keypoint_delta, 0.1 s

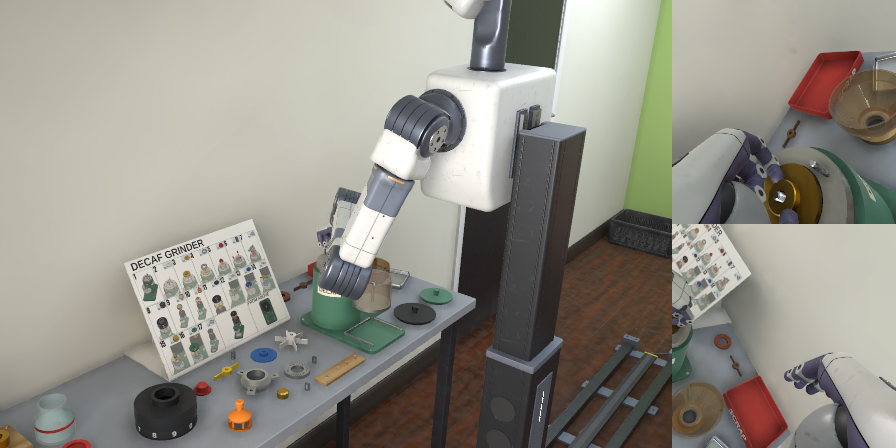R 200 566 1971, 0 100 0, -99 0 16, 96, tips 15 -12 123, 21 106 124, 4 106 125, -13 107 122, -28 104 102. L 26 769 1759, 0 100 0, 34 0 -94, 15, tips 16 -25 107, 18 -67 108, 6 -45 62, -10 -43 55, -22 -42 51. Base. Camera 961, 1 36 93, 100 -3 0

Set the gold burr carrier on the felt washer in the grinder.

R500500500t500500500i500500500r500500500 L500503500495500514505500486t500493497i500508496m500500500r500500500l501501501
